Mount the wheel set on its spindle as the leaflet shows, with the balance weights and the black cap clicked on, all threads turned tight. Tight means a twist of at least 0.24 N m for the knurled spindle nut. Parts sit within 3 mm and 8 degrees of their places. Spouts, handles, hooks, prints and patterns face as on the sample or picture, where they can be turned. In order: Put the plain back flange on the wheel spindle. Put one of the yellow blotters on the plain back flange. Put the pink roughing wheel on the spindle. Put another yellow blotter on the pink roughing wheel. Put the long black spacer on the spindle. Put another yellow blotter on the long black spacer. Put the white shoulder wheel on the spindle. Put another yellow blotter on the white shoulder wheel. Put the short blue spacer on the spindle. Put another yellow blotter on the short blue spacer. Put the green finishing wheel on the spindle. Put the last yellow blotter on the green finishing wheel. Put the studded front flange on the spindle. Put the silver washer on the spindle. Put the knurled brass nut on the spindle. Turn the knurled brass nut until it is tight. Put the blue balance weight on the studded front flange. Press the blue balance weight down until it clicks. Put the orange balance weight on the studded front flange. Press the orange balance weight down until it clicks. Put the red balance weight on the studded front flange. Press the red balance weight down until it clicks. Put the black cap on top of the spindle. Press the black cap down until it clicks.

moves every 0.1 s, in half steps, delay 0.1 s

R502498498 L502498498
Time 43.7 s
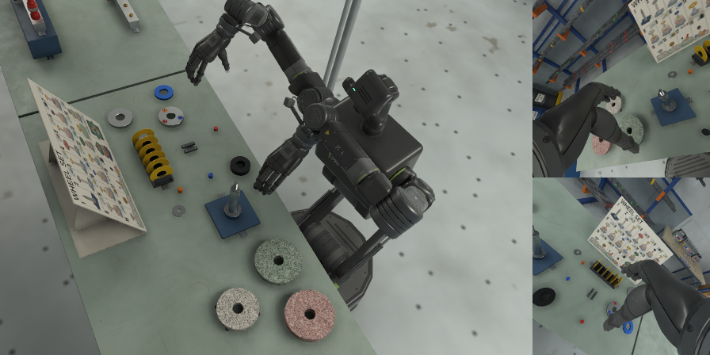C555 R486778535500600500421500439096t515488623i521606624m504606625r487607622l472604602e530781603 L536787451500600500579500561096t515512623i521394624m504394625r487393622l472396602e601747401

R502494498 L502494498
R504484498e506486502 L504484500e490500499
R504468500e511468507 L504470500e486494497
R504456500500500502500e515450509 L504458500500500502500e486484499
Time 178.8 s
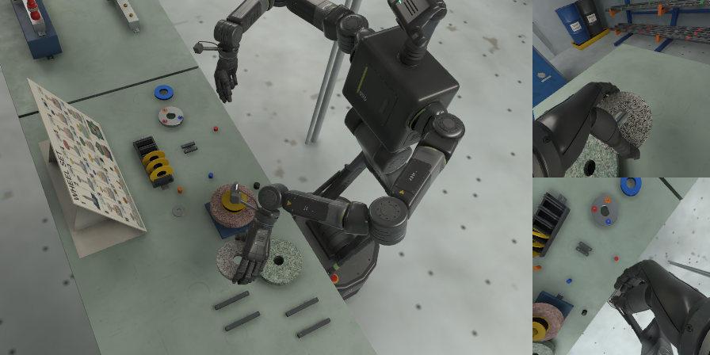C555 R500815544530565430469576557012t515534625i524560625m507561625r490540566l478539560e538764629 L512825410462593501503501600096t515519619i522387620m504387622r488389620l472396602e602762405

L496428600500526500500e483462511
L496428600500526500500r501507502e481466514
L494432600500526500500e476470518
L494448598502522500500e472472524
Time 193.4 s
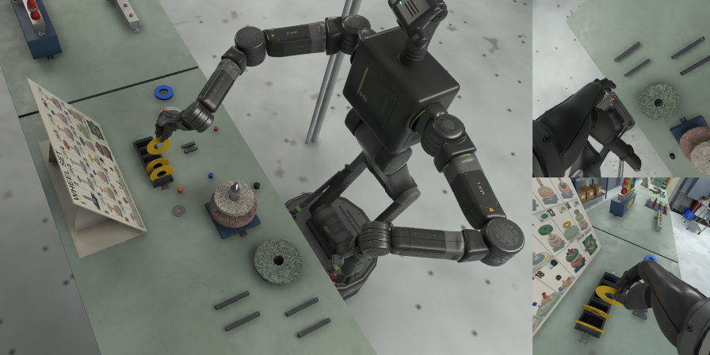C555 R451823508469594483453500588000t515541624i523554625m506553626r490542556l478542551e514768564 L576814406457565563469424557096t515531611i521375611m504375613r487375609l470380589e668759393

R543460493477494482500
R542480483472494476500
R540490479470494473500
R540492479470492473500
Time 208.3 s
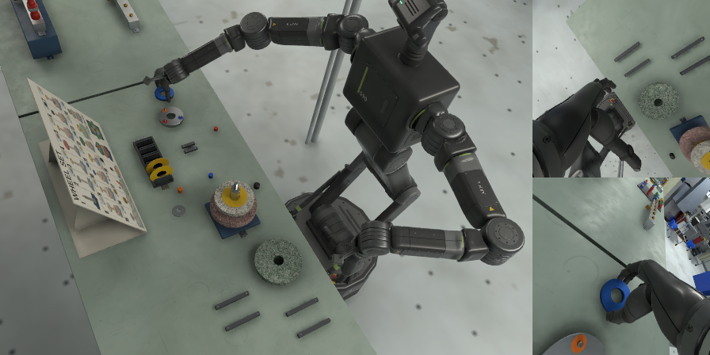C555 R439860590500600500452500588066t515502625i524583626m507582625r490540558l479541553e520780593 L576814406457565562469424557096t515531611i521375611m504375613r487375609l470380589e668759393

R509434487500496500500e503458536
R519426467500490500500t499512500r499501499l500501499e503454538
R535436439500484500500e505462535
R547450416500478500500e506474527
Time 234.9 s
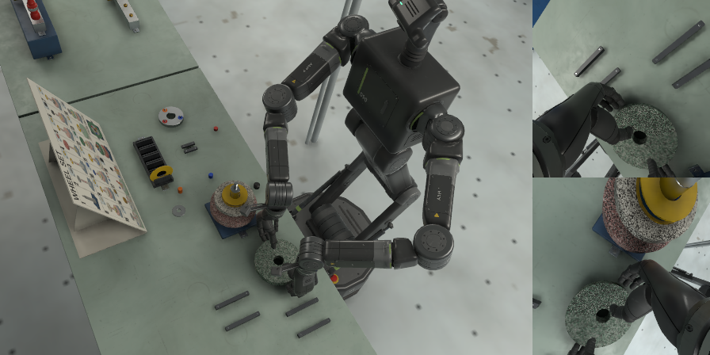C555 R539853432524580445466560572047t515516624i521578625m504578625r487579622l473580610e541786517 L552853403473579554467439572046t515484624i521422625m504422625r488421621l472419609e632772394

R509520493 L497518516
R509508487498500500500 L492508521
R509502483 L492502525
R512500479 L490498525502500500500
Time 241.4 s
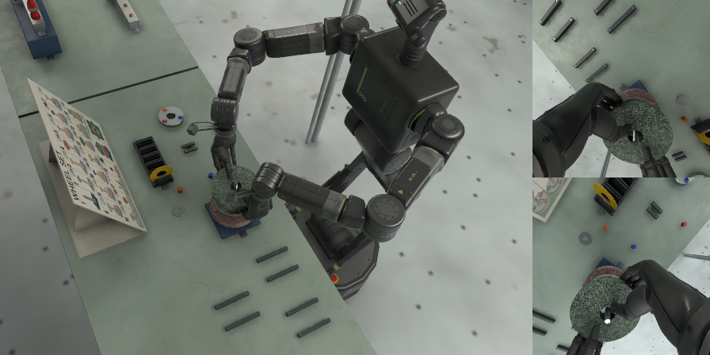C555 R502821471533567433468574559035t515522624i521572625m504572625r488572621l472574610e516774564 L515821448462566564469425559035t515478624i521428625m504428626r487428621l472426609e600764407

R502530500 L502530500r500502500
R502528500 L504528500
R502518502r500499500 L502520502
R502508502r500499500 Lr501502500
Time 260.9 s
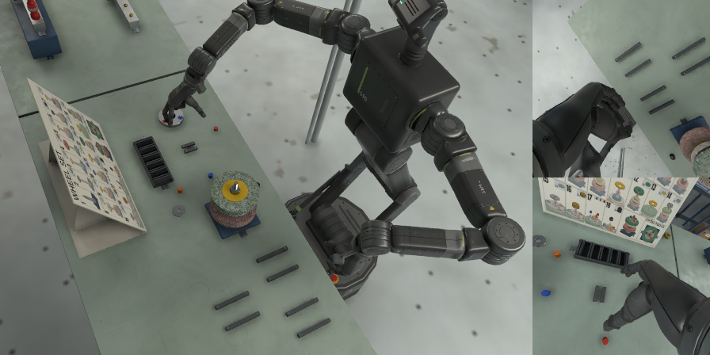C555 R464832536523597488405519475096t515487623i524604625m506606626r490540566l478540559e525767610 L577814406457566562468425557040t515481624i521426625m504425625r488425622l472423609e668759393

R465520561503462518500
R467520559503460518500
R467520559503460518500e511504517
R467522559501462518500e509506513
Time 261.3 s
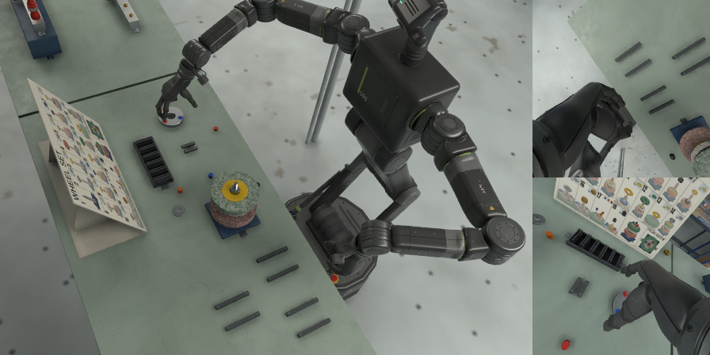C555 R457836548513599494413509451096t515487623i524604625m506606626r490540566l478540559e528769615 L577814406457566562468425557040t515481624i521426625m504425625r488425622l472423609e668759393

R467526558501464516500
R472536552503466514500
R481544537503474512500
R490546519501486508500
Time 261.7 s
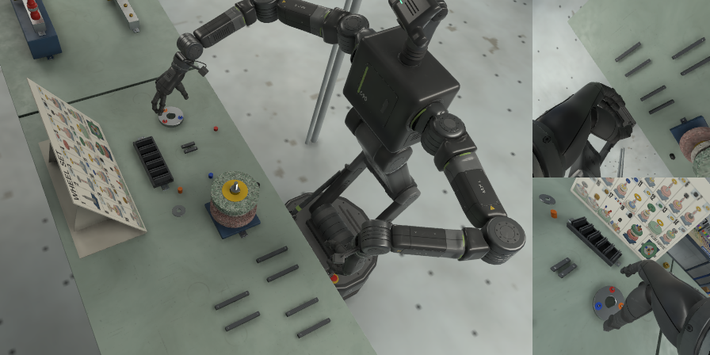C555 R450842558504600498427502432096t515487623i524604625m506606626r490540566l478540559e528772615 L577814406457566562468425557040t515481624i521426625m504425625r488425622l472423609e669759393

R497534508
R502518500
hold
R502498500500500500500
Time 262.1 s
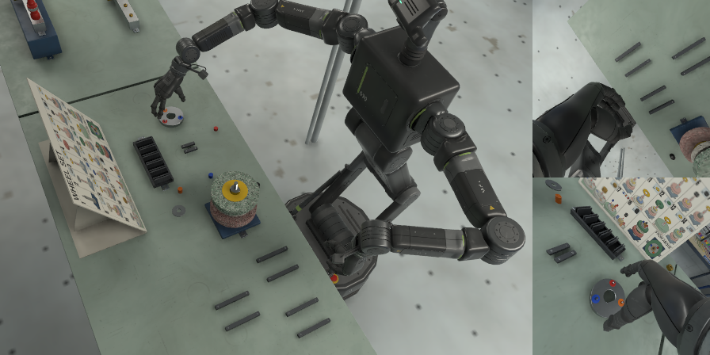C555 R449849560502600498429500429096t515487623i524604625m506606626r490540566l478540559e528775614 L577814406457566562468425557040t515481624i521426625m504425625r488425622l472423609e668759393

hold
hold
R502496500
hold
hold
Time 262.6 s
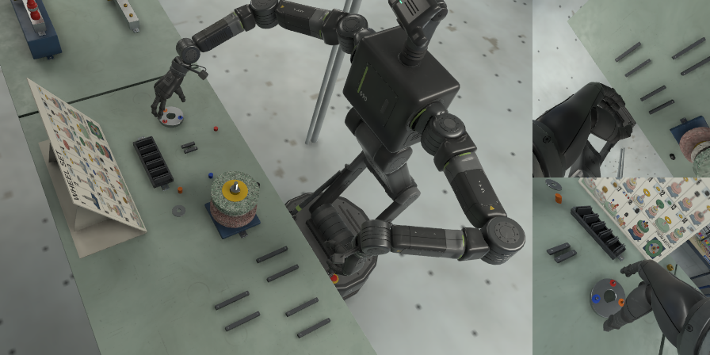C555 R449849560502600498429500429096t515487623i524604625m506606626r490540566l478540559e528775614 L577814406457566562468425557040t515481624i521426625m504425625r488425622l472423609e668759393

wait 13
R502498500
hold
hold
hold
hold
R502498498
hold
hold
hold
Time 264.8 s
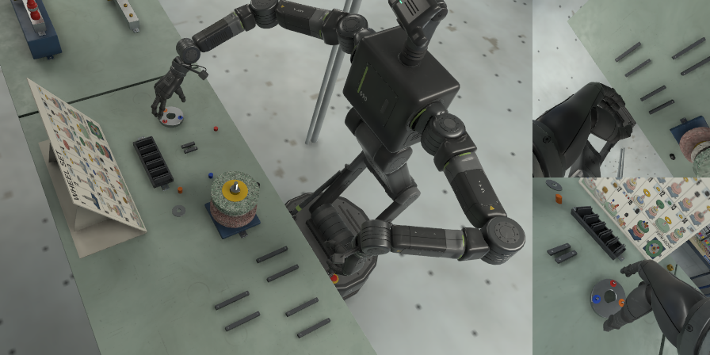C555 R449849560502600498429500429096t515487623i524604625m506606626r490540566l478540559e528775614 L577814406457566562468425557040t515481624i521426625m504425625r488425622l472423609e668759393

R502498500
R502510500
R502524502
R502532502
R500530500
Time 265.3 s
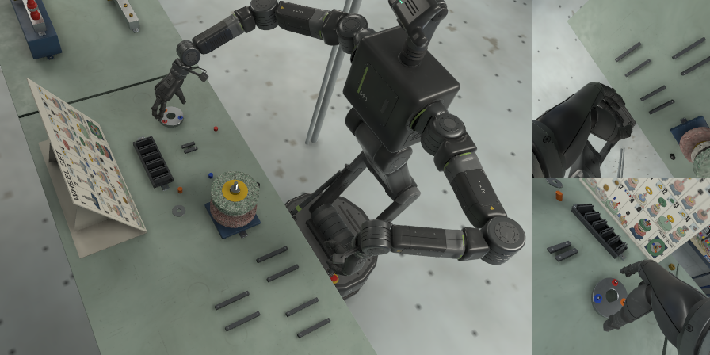C555 R449853560502600498429500429096t515487623i524604625m506606626r490540566l478540559e528777612 L577814406457566562468425557040t515481624i521426625m504425625r488425622l472423609e668759393

R500526500
R502526500
R504524502
R504520502
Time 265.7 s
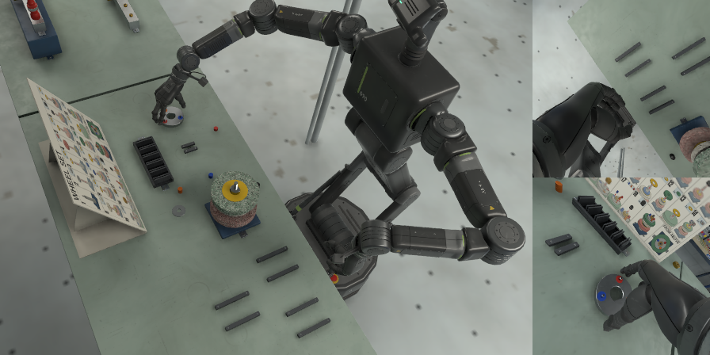C555 R449858560502600498429500429096t515487623i524604625m506606626r490540566l478540559e528780611 L577814406457566562468425557040t515481624i521426625m504425625r488425622l472423609e668759393

R504512502
hold
hold
hold
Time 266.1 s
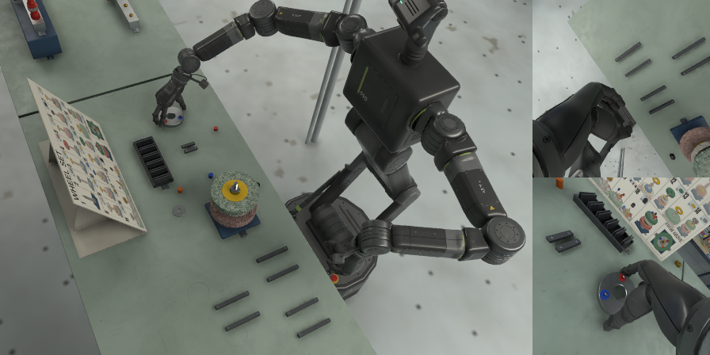C555 R449860560502600498429500429096t515487623i524604625m506607625r490540566l478540559e528781610 L577814406457566562468425557040t515481624i521426625m504425625r488425622l472423609e668759393

hold
Rm500500499
hold
hold
hold
hold
Rm501499501
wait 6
Rm500499501
hold
hold
hold
hold
Rt500510502i500496501m500495500
Ri500495501
Rt500508501i500498500
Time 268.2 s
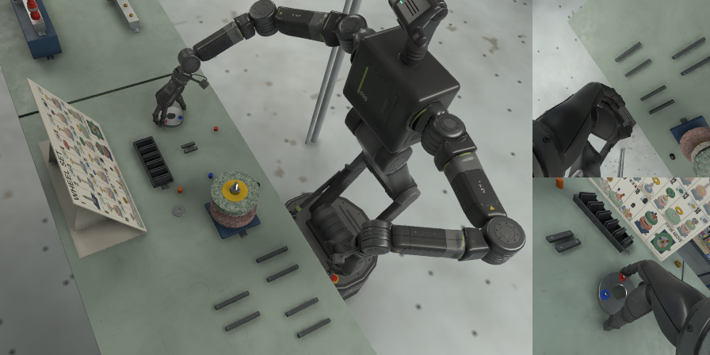C555 R449860560502600498429499429096t515493624i524601626m506605626r490540566l478540559e528781610 L577814406457566562468425557040t515481624i521426625m504425625r488425622l472423609e669759393

Rt500501500i500504499m500496500
Rt500500501m500495500
hold
Rm500495500
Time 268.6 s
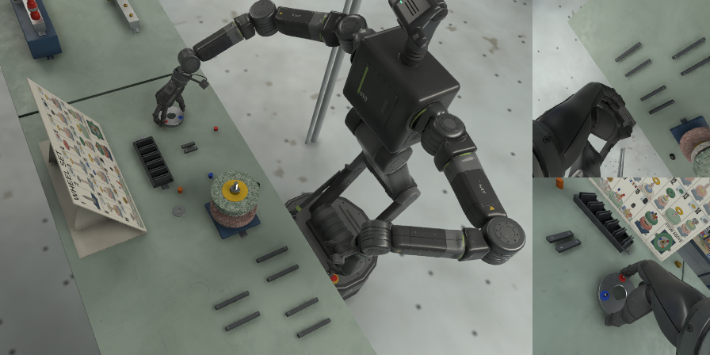C555 R449860560502600498429500429093t515494625i524603625m506601625r490540566l478540559e528781610 L577814406457566562468425557040t515481624i521426625m504425625r488425622l472423609e668759393

Rt500499500m500495500
Rt500498499m500494500
Rt500502501i500498501m500498501
Rt500508502i500496501m500496501r500500498l501500498
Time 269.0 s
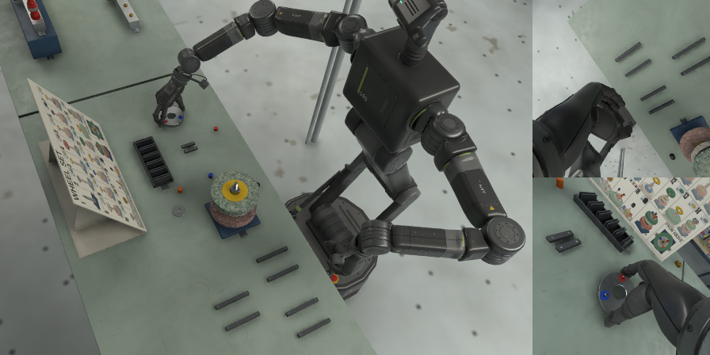C555 R449860560502600498429500429094t515492624i524604625m506598625r490540566l478540559e528781610 L577814406457566562468425557040t515481624i521426625m504425625r488425622l472423609e668759393

Rt500511503i500495502m500495501r500500497
Rt500508502m500494500r500500497l501500497
Ri500497501m500492500r500500497
Rr500500497l501500498
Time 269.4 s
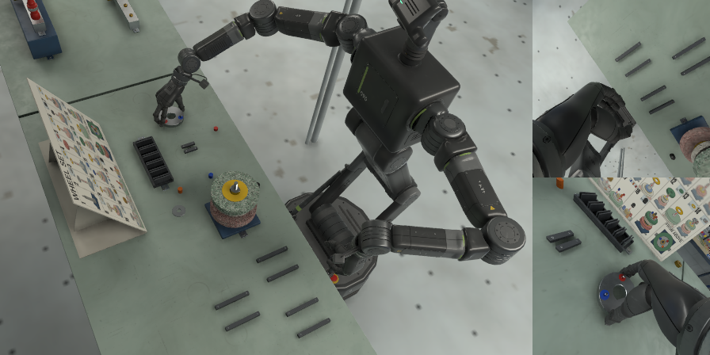C555 R449860560502600498429500429089t515495625i524600626m506598625r490540562l479540556e528781610 L577814406457566562468425557040t515481624i521426625m504425625r488425622l472423609e668759393

Rt500507501m500494500r500500497l500500498
Rr500500497l500500498
Rt500509502i500497501m500493501l500500498
Rt500518502i499492501m500489500r500501498l500501498
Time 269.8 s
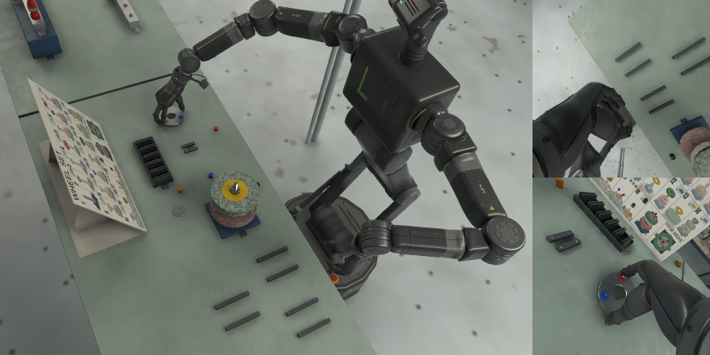C555 R449860560502600497429499429089t515495625i524600626m506598625r490540559l479540554e528781610 L577814406457566562468425557040t515481624i521426625m504425625r488425622l472423609e668759393

Rt501528502i499488502m500484500
R502500502500500498500r500501498l500501499
Rt501528501i499488502m500482499r499501499l500501499
Rr499501499l500501499
